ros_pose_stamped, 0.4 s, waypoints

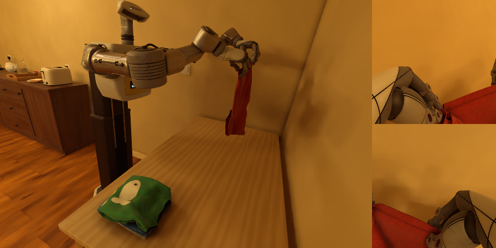R 652 95 1245, 22 62 -76, 97 -9 20, 0, tips 19 49 132, 28 60 136, 6 58 134, -11 54 131. L 669 251 1290, 34 -37 -87, -86 25 -44, 0, tips 19 -50 132, 24 -63 136, 7 -60 135, -11 -55 131. Base. Camera 777 -768 1313, -37 84 -39, 90 43 8
right_pose: {position: {x: 0.6523, y: 0.0951, z: 1.2455}, orientation: {x: -0.669, y: -0.657, z: -0.313, w: 0.154}}
right_gripper: {position: 0.0000}
right_thumb: {thumb_x: 0.0185, thumb_y: 0.0491, thumb_z: 0.1318}
right_index: {index_x: 0.0277, index_y: 0.0596, index_z: 0.1357}
right_middle: {middle_x: 0.0062, middle_y: 0.0579, middle_z: 0.1343}
right_ring: {ring_x: -0.0112, ring_y: 0.0536, ring_z: 0.1314}
left_pose: {position: {x: 0.6687, y: 0.2510, z: 1.2900}, orientation: {x: -0.558, y: 0.789, z: -0.257, w: 0.031}}
left_gripper: {position: 0.0000}
left_thumb: {thumb_x: 0.0186, thumb_y: -0.0500, thumb_z: 0.1321}
left_index: {index_x: 0.0243, index_y: -0.0631, index_z: 0.1362}
left_middle: {middle_x: 0.0067, middle_y: -0.0603, middle_z: 0.1347}
left_ring: {ring_x: -0.0114, ring_y: -0.0550, ring_z: 0.1314}
base: {forward: 0.0000, left: 0.0000, turn_left: 0.000}

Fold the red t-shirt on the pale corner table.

right_pose: {position: {x: 0.6431, y: 0.0773, z: 1.2655}, orientation: {x: -0.712, y: -0.627, z: -0.303, w: 0.085}}
right_thumb: {thumb_x: 0.0204, thumb_y: 0.0717, thumb_z: 0.1207}
right_index: {index_x: 0.0218, index_y: 0.0414, index_z: 0.1276}
right_middle: {middle_x: 0.0061, middle_y: 0.0507, middle_z: 0.1312}
right_ring: {ring_x: -0.0112, ring_y: 0.0551, ring_z: 0.1314}
left_pose: {position: {x: 0.6658, y: 0.2385, z: 1.2820}, orientation: {x: -0.592, y: 0.761, z: -0.263, w: 0.033}}
left_thumb: {thumb_x: 0.0206, thumb_y: -0.0722, thumb_z: 0.1203}
left_index: {index_x: 0.0216, index_y: -0.0429, index_z: 0.1280}
left_middle: {middle_x: 0.0063, middle_y: -0.0524, middle_z: 0.1307}
left_ring: {ring_x: -0.0114, ring_y: -0.0558, ring_z: 0.1314}
base: {forward: -0.0008, left: 0.0000, turn_left: 0.000}
